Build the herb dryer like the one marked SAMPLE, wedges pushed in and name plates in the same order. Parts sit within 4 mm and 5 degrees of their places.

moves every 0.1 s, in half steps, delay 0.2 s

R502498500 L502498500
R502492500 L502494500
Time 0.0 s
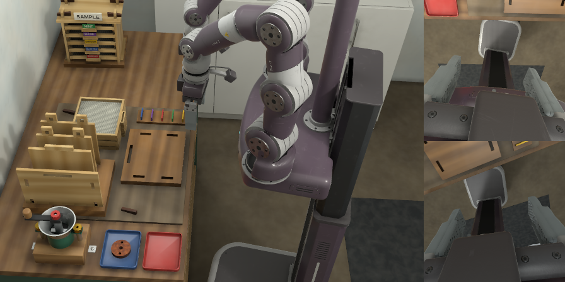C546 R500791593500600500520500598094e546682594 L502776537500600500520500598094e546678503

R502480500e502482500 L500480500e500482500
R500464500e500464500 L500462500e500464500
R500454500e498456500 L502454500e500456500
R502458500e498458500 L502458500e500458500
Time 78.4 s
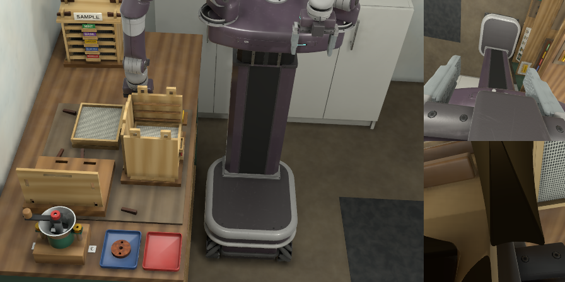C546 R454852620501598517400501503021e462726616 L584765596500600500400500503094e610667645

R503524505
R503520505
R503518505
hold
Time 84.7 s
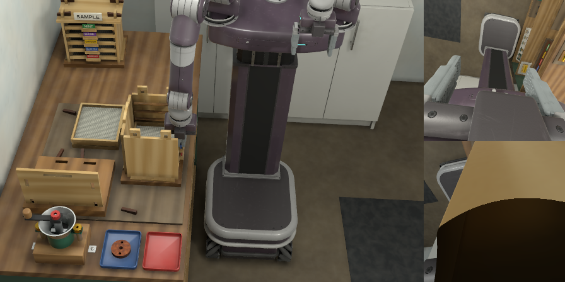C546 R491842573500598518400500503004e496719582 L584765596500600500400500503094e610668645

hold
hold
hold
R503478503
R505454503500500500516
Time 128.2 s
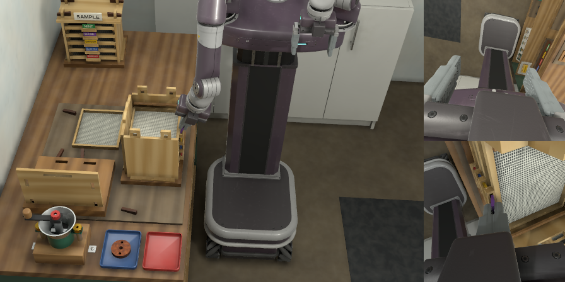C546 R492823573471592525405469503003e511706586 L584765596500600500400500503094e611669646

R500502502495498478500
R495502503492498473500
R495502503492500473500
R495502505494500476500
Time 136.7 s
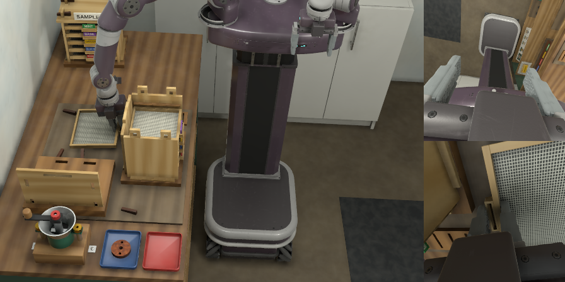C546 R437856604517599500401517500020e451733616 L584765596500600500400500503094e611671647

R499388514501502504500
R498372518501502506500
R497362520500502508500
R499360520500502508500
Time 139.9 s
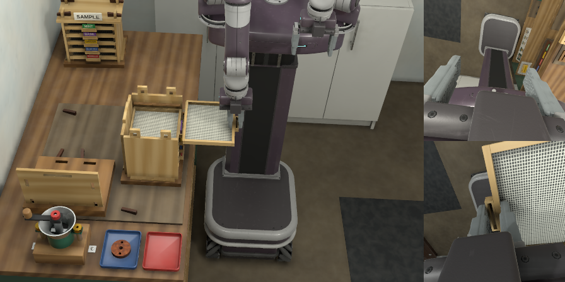C546 R532818572505600500400505503020e525696596 L584765596500600500400500503094e611671647

hold
R498498501
hold
hold
hold
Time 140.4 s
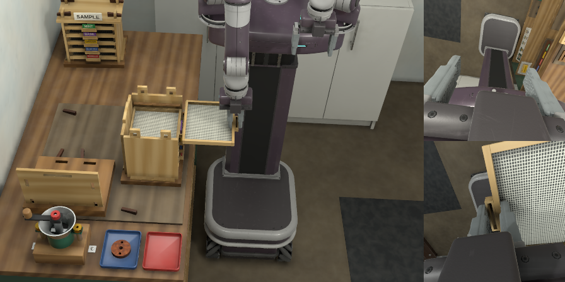C546 R532818572505600500400505503020e525696596 L584765596500600500400500503094e611671647

R498498501
R493498502
R489496503
R487496503
R489496503
R489498502
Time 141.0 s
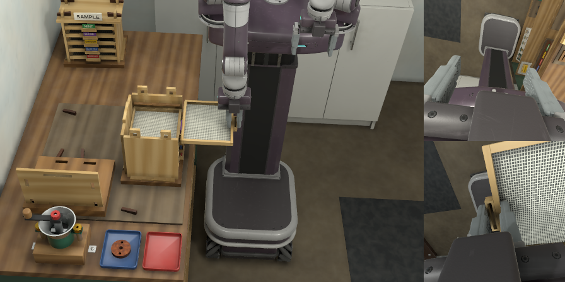C546 R530818572505600500400505503020e524696596 L584765596500600500400500503094e611671647

R489498502
R489498502
R491498504
R493498502
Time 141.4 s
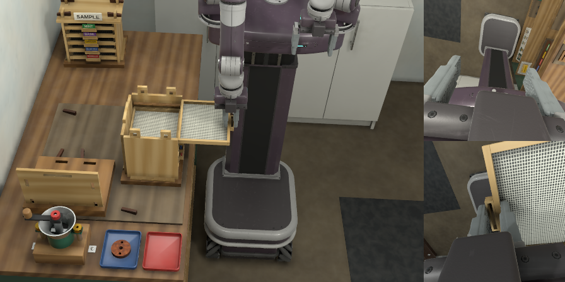C546 R528818572505600500400505503020e522696596 L584765596500600500400500503094e611671647

R495498503
hold
hold
hold
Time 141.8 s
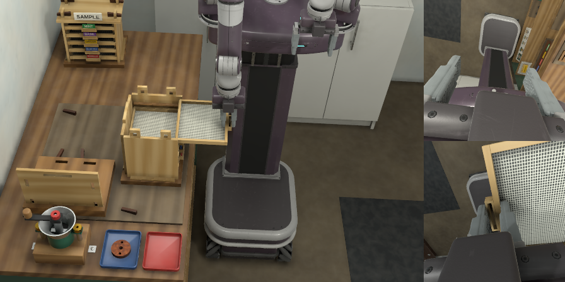C546 R526818572505600500400505503020e521695597 L584765596500600500400500503094e611671647

R479500501
R456500502
R437500503
R425500504
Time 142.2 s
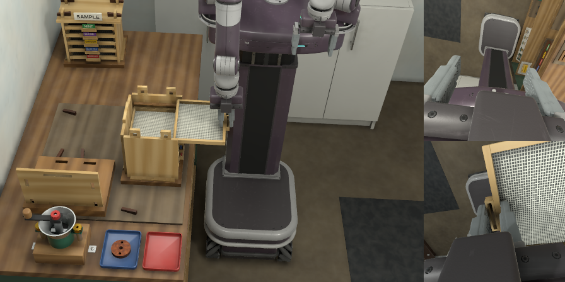C546 R522818572505600500400505503020e518696596 L584765596500600500400500503094e611671647

R419500505
R420500505
R422500506
R427500505
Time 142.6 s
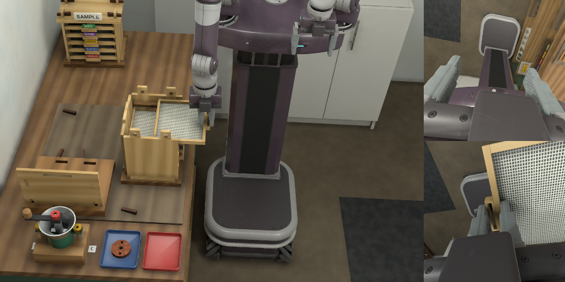C546 R506818572506600500400506503020e507696597 L584765596500600500400500503094e611671647

R439500504
R456502504
R468502503
R477504501
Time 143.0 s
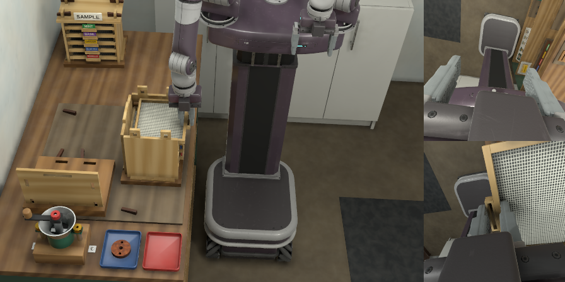C546 R493819573505600500400505503020e499697598 L584765596500600500400500503094e611671647

R489502502
R497500503500500500513
hold
hold
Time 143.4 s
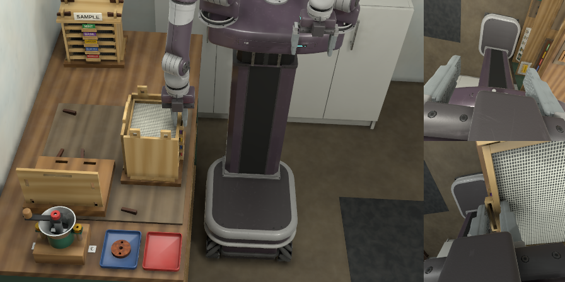C546 R490820573505600500400505503021e497698598 L584765596500600500400500503094e611671647

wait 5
R504498501
hold
R501498502
hold
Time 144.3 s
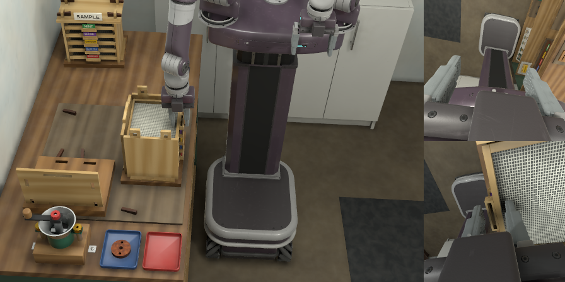C546 R490820573505600500400505503033e497698598 L584765596500600500400500503094e611671647

hold
R501480502
R503462503
R513456505501500502500
R529462509507500504500
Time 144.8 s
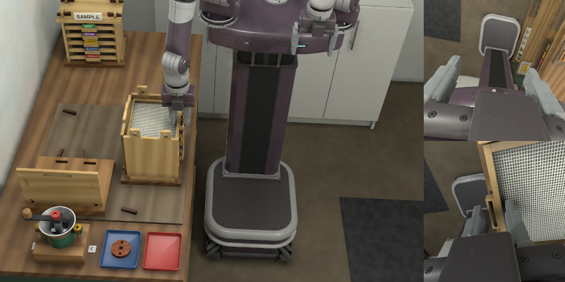C546 R490816573505600500400505503033e498695600 L584765596500600500400500503094e611671647

R556476516516500504500
R575492522521500505488
R573512532521500507500
R557534538516500504500
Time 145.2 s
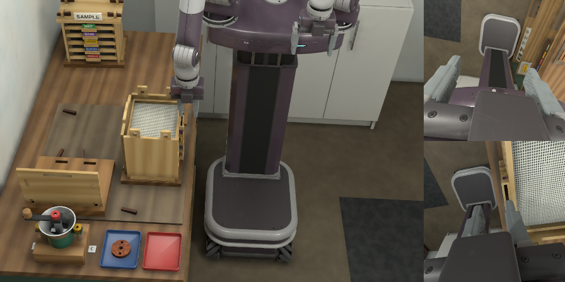C546 R500811576502600509400501503025e506692601 L584765596500600500400500503094e611671647

R533560549510500502500
R513580557
R504590559
R504592559
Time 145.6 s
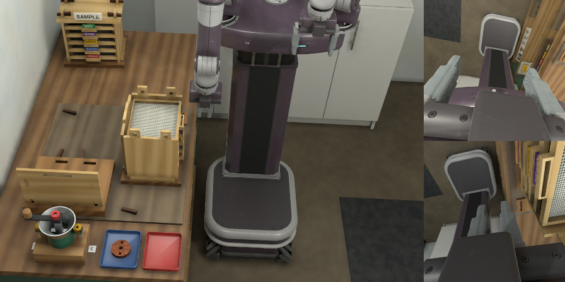C546 R508822585498598517400498503021e511699594 L584765596500600500400500503094e611671647

R503588563
R503580571
R500560584
R495538596
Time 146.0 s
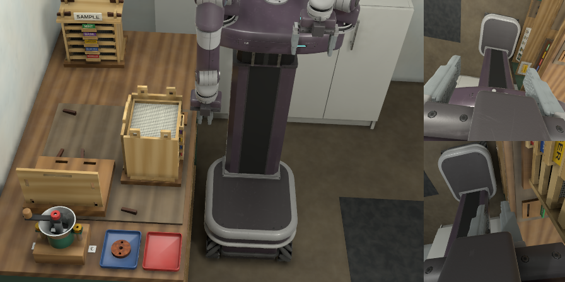C546 R509842598499598518400499503021e510716590 L584765595500600500400500503094e611671647

R483518595
R470506583
R444500554
R422496526e430498533
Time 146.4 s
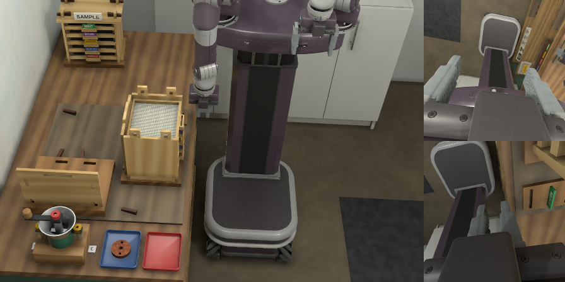C546 R505847616500599516400499503021e506721608 L584765596500600500400500503094e611671647

R407494508e420494509 Le499498498
R408494498
R429494497
R452494501
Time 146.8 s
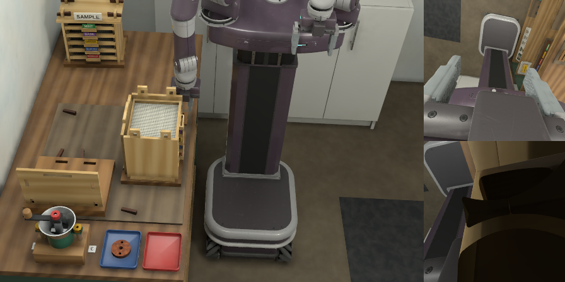C546 R488847619500599516400500503021e490721613 L584765596500600500400500503094e611670647

R479496503
R494496501
hold
hold
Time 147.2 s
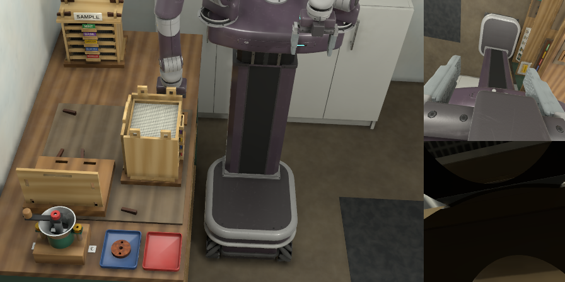C546 R481846619500599517400499503021e485720613 L584765596500600500400500503094e611670647

hold
hold
R503516505
R502532509
R502540509
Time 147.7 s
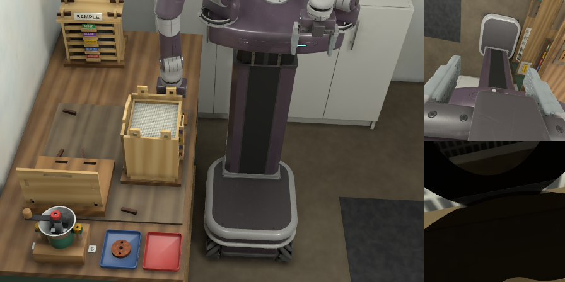C546 R481846618499599517400499503021e485722613 L584765596500600500400500503094e611670647

R502538509500498500500
R501532506
R501524504500500500500
R501520504
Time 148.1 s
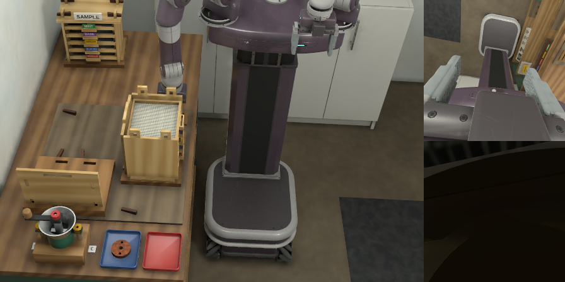C546 R481855620500598517400499502021e485730614 L584765596500600500400500503094e611670647

R501518504
R501510502
hold
hold
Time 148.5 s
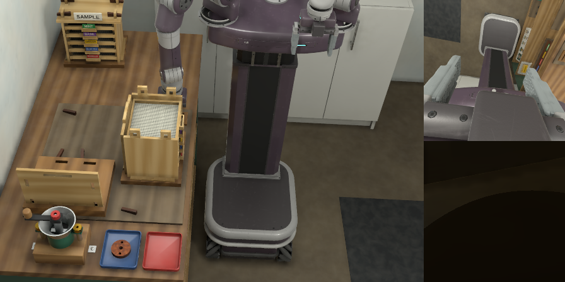C546 R481859621500598517400499503021e485734614 L584765596500600500400500503094e611670647

R502498500500500500480
hold
R500500500
hold
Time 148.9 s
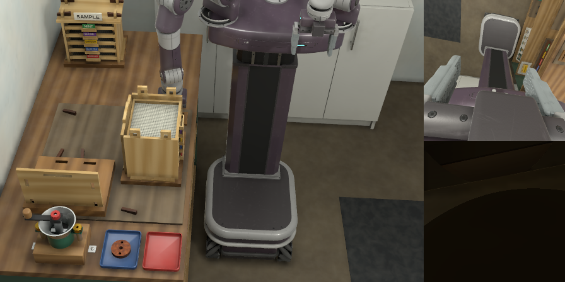C546 R481860621500598517400499503003e485734614 L584765596500600500400500503094e611670647

hold
hold
R502480500
R504462501
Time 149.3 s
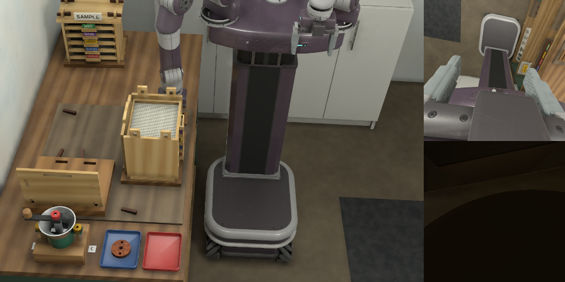C546 R481860621500598517400499503003e484734614 L584765596500600500400500503094e611670647

R514456501
R533460502
R562470500
R587482498e566484483 Le500502500
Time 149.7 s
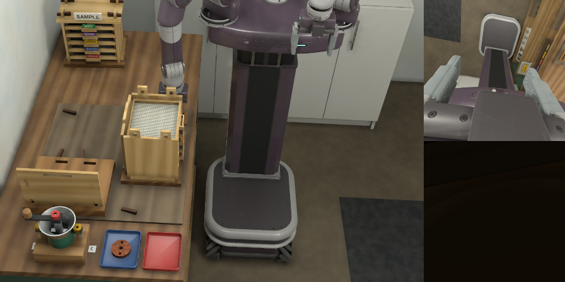C546 R484852621499598517400499503003e488726614 L584765596500600500400500503094e611670647

R600488495e578488476
R597488489e576490467 Le500498500
R574486464e558486446 Le500502500
R548484439e537484423 Le501506502
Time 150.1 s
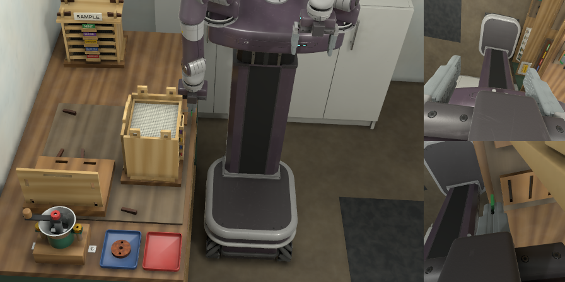C546 R503848619498598517400498503003e504722610 L584765596500600500400500503094e611670647

R522476417500500500500e521476406 Le500504502
R507464405501500502500e513464404 Le500500502
R495446410502500509500e516448426 Le498500500
R490428421504500515500e522436458 Le500500500
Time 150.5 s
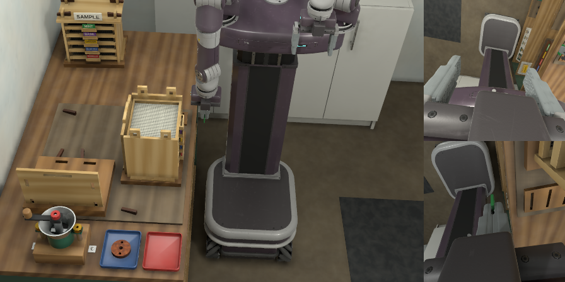C546 R509843603498598518400497502003e510717593 L584765596500600500400500503094e611671647

R485416433505502520500e527430490 Le500500500
R488408439505502522500e528434513
R485406441505500522500e526440521 Le499498498
R483410442507500522500
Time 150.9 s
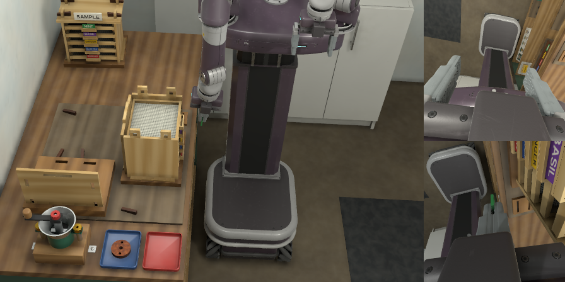C546 R506826588485597521401484503003e515703589 L584765596500600500400500503094e611671647

R477430449505502520500
R471450458504502515500
R460476472504500509500
R453496482
